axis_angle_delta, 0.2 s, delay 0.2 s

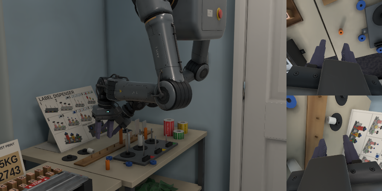R 430 -5 887, 63 30 -71, 63 34 70, 41. L 305 183 939, 14 0 -99, -50 -86 -7, 40. Base. Camera -547 1247 1347, 52 -84 -18, -85 -52 -2

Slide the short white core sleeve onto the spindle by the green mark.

right position: 3.6 3.0 -0.8; rotation: -0.78 -0.26 0.57 39.3
left position: 0.0 0.0 0.0; rotation: -0.77 0.61 -0.19 0.1; gripper: 4.1
